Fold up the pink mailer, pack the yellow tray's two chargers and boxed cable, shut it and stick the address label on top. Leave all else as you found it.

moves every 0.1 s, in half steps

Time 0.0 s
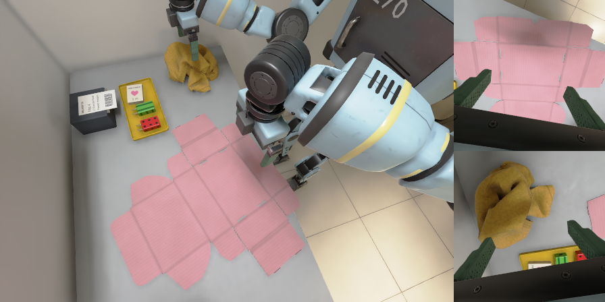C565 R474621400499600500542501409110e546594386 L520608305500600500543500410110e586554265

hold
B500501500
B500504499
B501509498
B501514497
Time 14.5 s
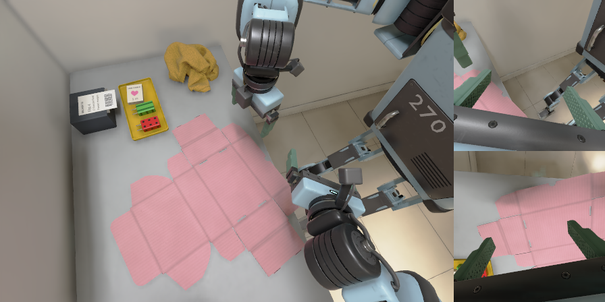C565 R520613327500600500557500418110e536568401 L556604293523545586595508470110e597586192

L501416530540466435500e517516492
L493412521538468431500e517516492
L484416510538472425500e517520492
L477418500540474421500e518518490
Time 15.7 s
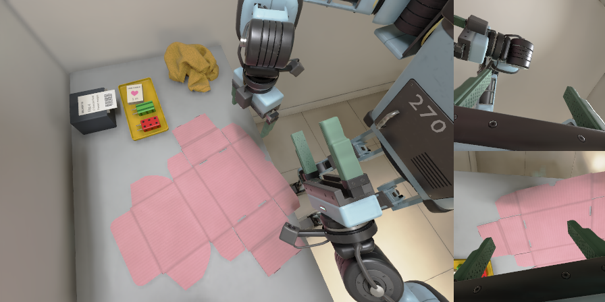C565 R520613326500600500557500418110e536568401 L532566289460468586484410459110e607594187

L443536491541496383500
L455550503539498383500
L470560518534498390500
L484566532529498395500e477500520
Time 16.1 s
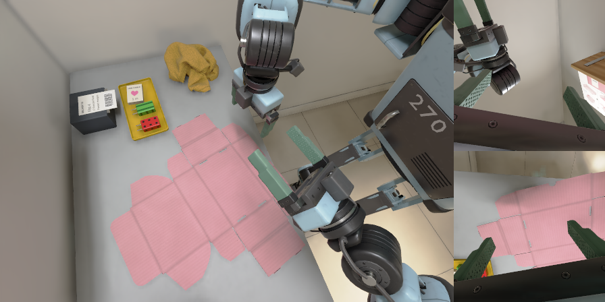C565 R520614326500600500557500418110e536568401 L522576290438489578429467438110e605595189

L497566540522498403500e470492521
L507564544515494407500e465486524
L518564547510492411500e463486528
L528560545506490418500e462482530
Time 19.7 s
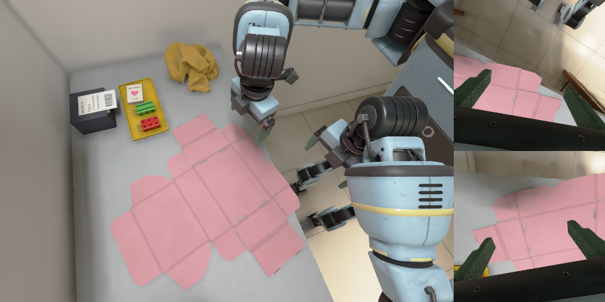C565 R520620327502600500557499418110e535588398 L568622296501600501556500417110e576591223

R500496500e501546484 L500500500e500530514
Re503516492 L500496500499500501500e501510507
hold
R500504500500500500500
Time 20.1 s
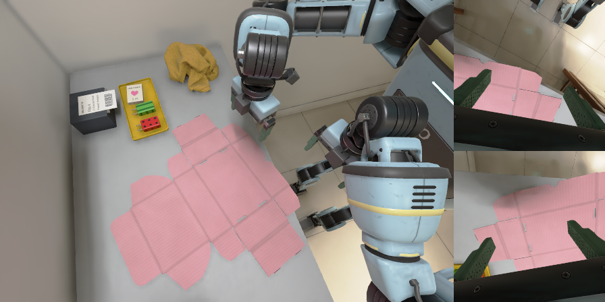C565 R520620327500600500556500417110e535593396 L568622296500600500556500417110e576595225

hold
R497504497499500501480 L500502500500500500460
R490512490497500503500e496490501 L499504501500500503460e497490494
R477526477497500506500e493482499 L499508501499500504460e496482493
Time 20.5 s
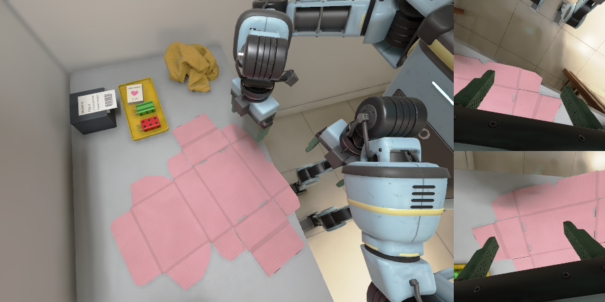C565 R519621326499600499557500418092e535593397 L568623296500600500556500417093e575595225

R462540464494500508500e492484491 L499512504497500506460e496482496
R452552455491500511500e494500483 L499518507497500508460e494482500
R448560450490500513500 L497524511497500511460e493476501
R446562449490500516500 L496528513496500513460e490470504
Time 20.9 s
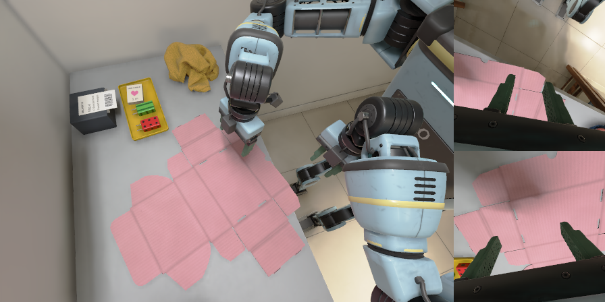C565 R511630318493600495557500418090e533592393 L568626297495600498556501417043e574590224

R446562449490502516500 L497530514496502513464e490466510
R448564450489502514500e504538465 L497532514494502514500e490468513
R449562452489500514500e507540465 L496532516496502516500e490466518
R462566462491500511500 L497534514496500516500e490476521
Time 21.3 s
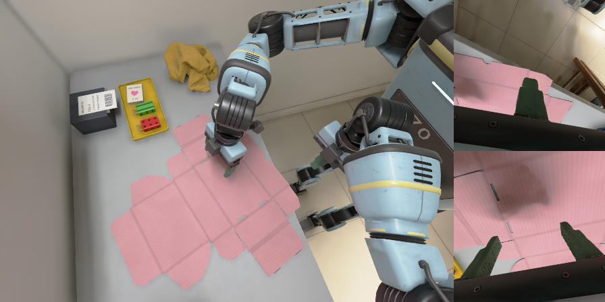C565 R498645306482597487556500417090e534600385 L567633301483598494555504417000e572583227

R477568477496500507500 L497532514496500516500e493492524
R490566490 L497532514494500514500e494506525
R496552496 L496532516494502514500e496510530
R500538500499500501500 L496534516494502514500e496512530
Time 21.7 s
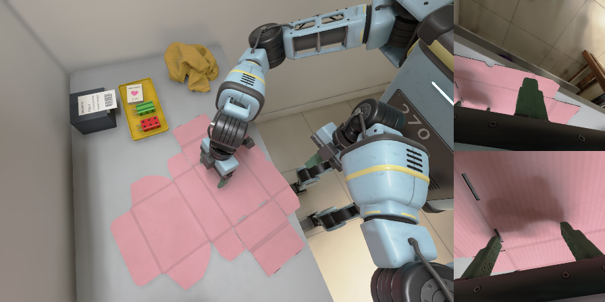C565 R494658303479597486556500417090e536606382 L566640304472595490554507416000e571583233

R501522499 L497532514496500516500e497510531
R504518501 L497532514496500516500
R508518500 L494532514496500516500
R518518501 L494532514494502514500
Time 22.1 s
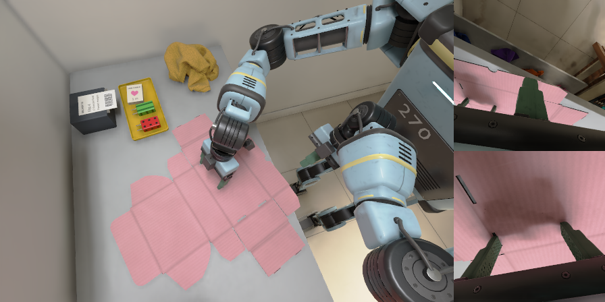C565 R494659303477596485556501417090e536606383 L565646306462592487553510416000e570585240

R530518502 L496528513494502514500
R537518503 L497524511496500513500
R541518504 L499520510497500508500e504520518
R538518504 L497514506499500507500e504520510
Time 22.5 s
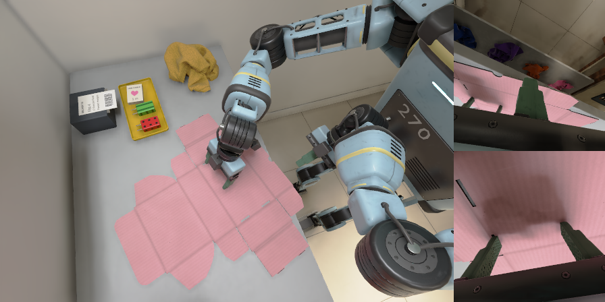C565 R499659303476596485556501417090e537607384 L565653309453587484551511415000e570589246

R530518504 L499508504
R523518503 L500506503499500501500
L499502501499500501500
hold
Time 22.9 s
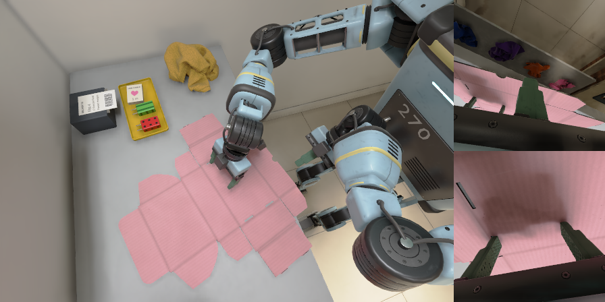C565 R502659303476596485556501417090e538608385 L564654310451586483551512415000e571591247

hold
hold
hold
R510520501 L483528489500502500500
L466554480500504500500
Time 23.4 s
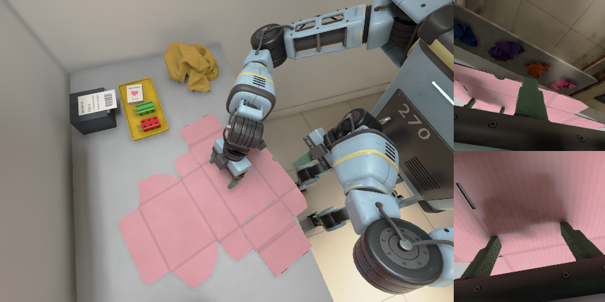C565 R502659303476596485556501417090e538608385 L562658308451586483550512414000e571591246

L462564476
L468552479e504514482
L482518487e500498489
L492484494
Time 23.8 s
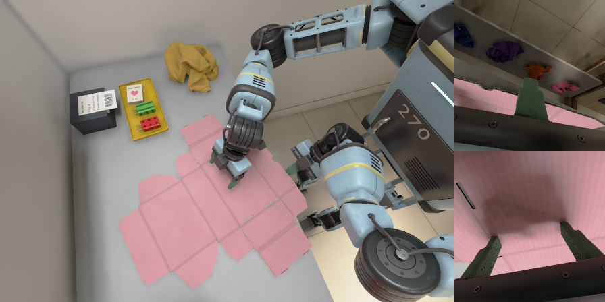C565 R502659303476596485556501417090e538608385 L557665305451586484549512414000e572594242

L494466497
L493462496
L486454491503502503500
L479450487507506507500e496464465
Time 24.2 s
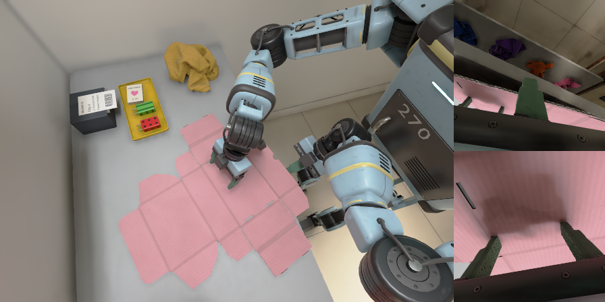C565 R502659303476596485556501417090e538608385 L555657304450586486548514413000e571590239

R508522503 L469450480513508510500e499460450
L462456476516510510500e505464436
L458462472521510507500e513472422
L453470470524512504500
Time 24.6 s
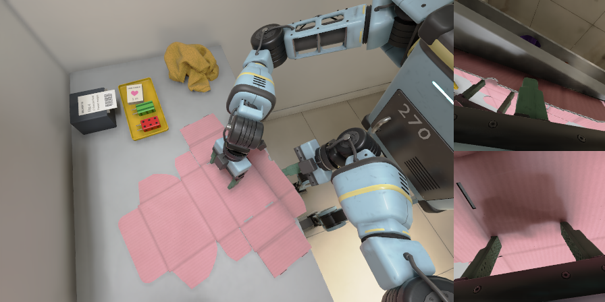C565 R502659303476596485556500417090e538608385 L548648299445584502541528413000e572583227

L451482467528512500500
L449492466530510496500
L451504467531508492500e540502421
L453514470530506487500
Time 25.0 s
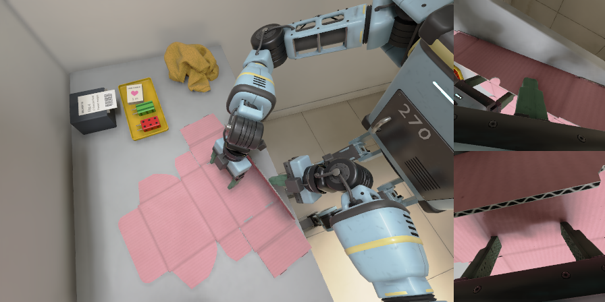C565 R502659303476596485556501417090e538608385 L539647293450583524536545418000e579582208

L458524472523502483500
L465530476516500482500
L473530482510500484500
L479530484507500487500
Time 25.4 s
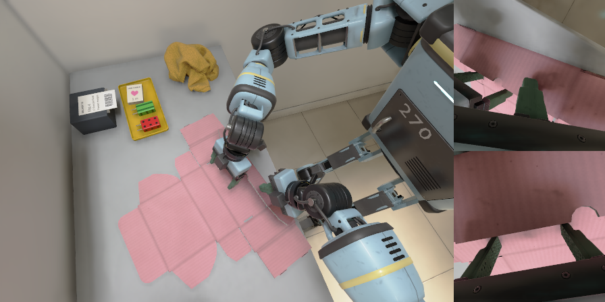C565 R502659303476596484556501417090e538608385 L534652289461585535541550424000e583583202

L480530486504498493500
R508522503 L483532489500496494500
L490522493496490499500
L503510500489484503500e489504517
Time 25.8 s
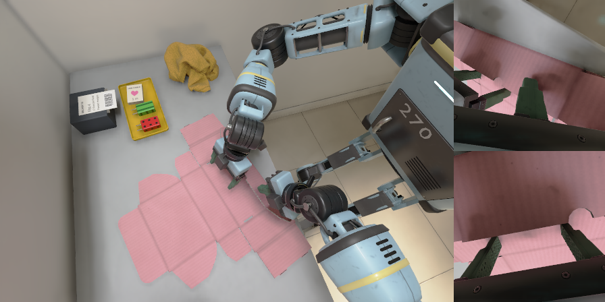C565 R503659303476596484556501417090e538608385 L533652289461585534544550425000e584584202

L527500510476478507500e476496535
L552494516465476510500e463492559
L573502512458480511500e460494573
L581512499456484510500e464500575
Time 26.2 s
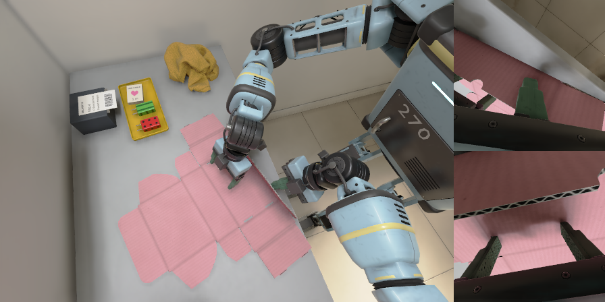C565 R503659303476596485556501417090e538608385 L545652291451587505552534421000e577583213

L578522473466490506500e484508541
L570526448479496501500e504512496
L550518428486498497500e516498462
L524508422489500489500e521482448
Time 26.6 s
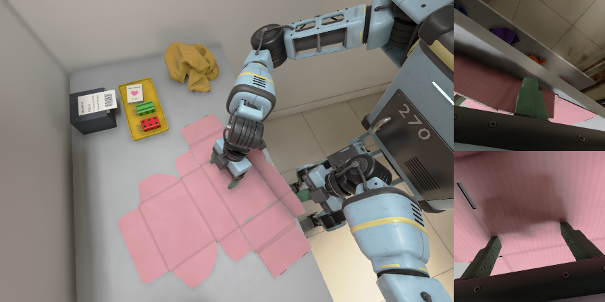C565 R503659303476596485556501417090e538608385 L558656279451586490554521419000e577584214

L485498433497502483500e527468439
L454492450507504482500e530464439
L431488476521506479500e530470445
L424486500534508478500e527482456
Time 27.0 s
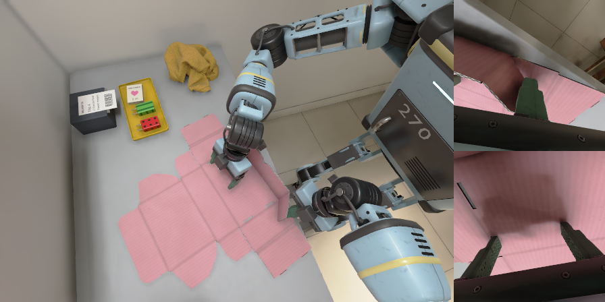C565 R503659303476596485556501417090e538608385 L548654271464593500554521419000e583577202

L428490527540510478500
L435492548543512480500
L452502568537510489500
L469510576525506500500e484530530
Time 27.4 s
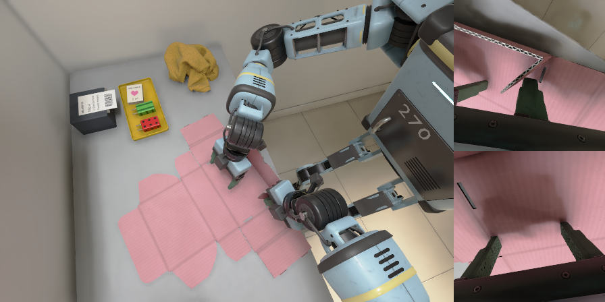C565 R503659303476596485556501417090e538608385 L537654282476593528552536423000e584580200

L487512564516502504500e483522531
L498508538506500503500
L499508501496498499500
L496506467490498496500
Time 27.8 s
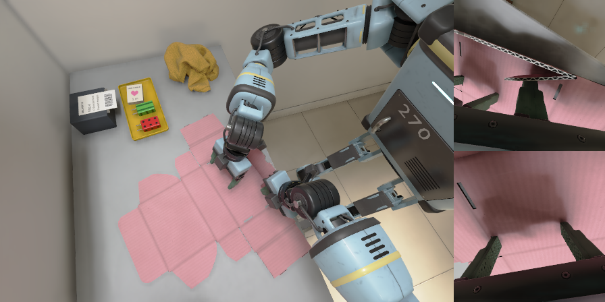C565 R503659303476596485556501417090e538608385 L536655287475592529552538423000e581583205

L505506431487500493500
L510502405487500493520
L498492398486500491500e527470456
L476484402484500490535e517464472
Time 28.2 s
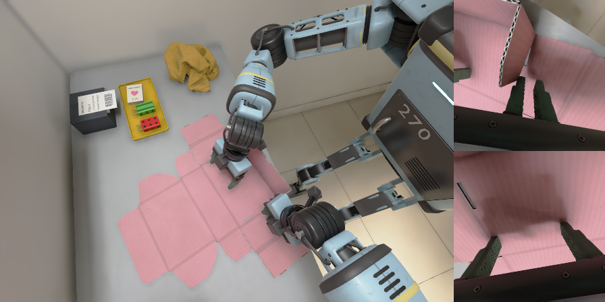C565 R503659303476596485556501417090e538608385 L536654268480596520553527420022e586579197

L452486409484500487500e504474490
L437494413486500486514e494488506
L428504419489500486500e484500521
L430512429492502486500e479510530
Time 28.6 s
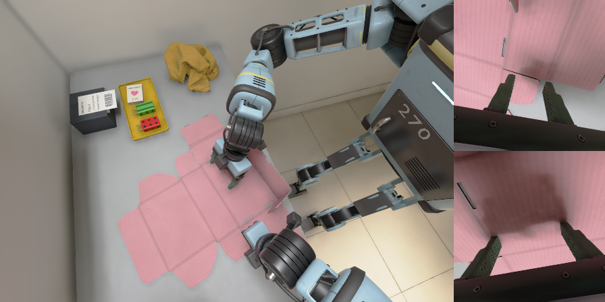C565 R503659303476596485556501417090e538608385 L522653250490599511555515418043e586575197

L448528453493502490500e480520531
L472538477496500496500e489524523
L486534491e493518516
L494526497500500500503
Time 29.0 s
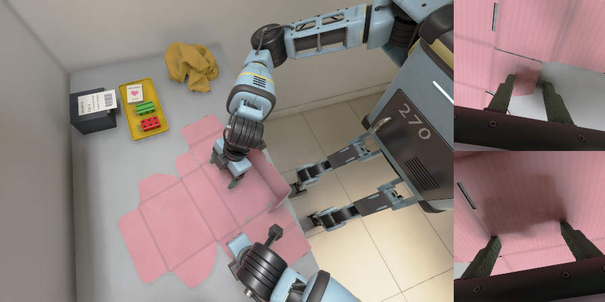C565 R503659303476596485556501417090e538608385 L517660245494599509556511417044e583580203

L499514501
hold
hold
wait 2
L487506513496502499500
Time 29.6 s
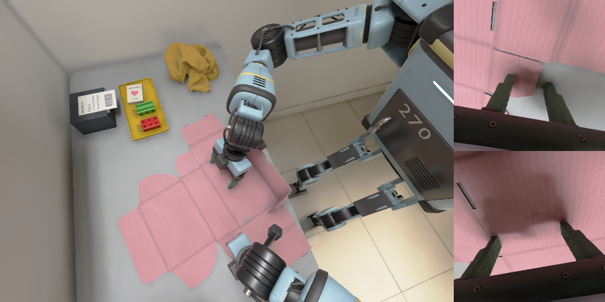C565 R503659303476596485556501417090e538608385 L517660245495600508556510417047e582580203

L477504520492502494500
L479502518497502497500
L490498507504502504500
L494490503514500511500
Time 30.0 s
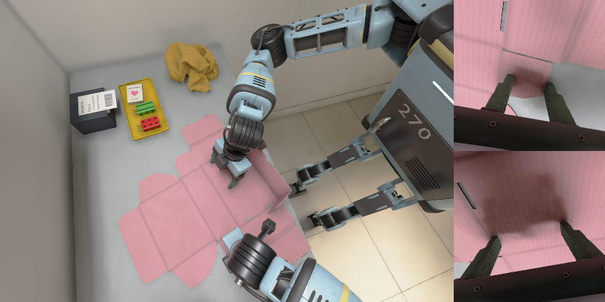C565 R503659303476596485556501417090e538608385 L514661247496600506554507416047e579581208

L494484503520500514500
L494480503523500514500
L496480504524500516500
L496478507527500518497
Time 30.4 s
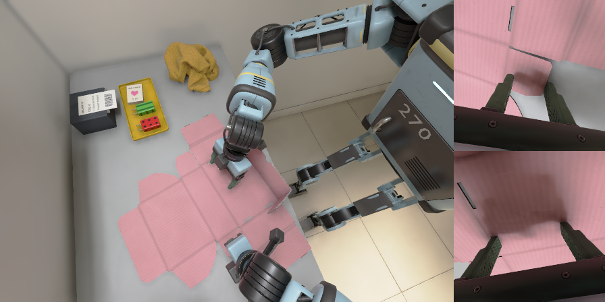C565 R503659303476596485556501417090e538608385 L514657247485596523553527420047e585582199

L494474508528500520500
L491470511527500518500e531506463
L487468518525500517500e523506475
L483468528520502511500e509504492
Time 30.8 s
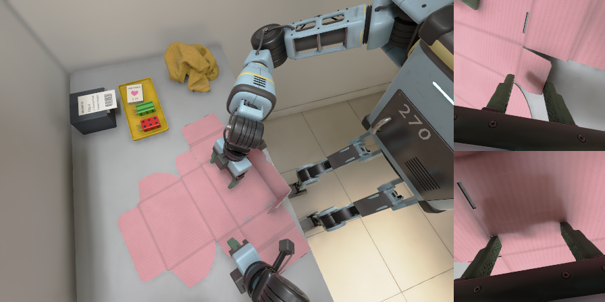C565 R503659304476596485556501417090e538608385 L513650248474589538549546426045e592583192

L477470540
L470476549503500503500
L467484558499500499500
L464498563496500496500
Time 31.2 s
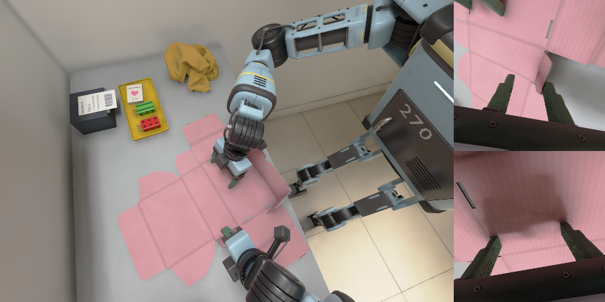C565 R503659304476596485555501417090e538608385 L508642256475589538548546425044e588580196

L462516563492500494500
L464536558492500494500
L470552549492500494503
L474558539496500496500e469522562
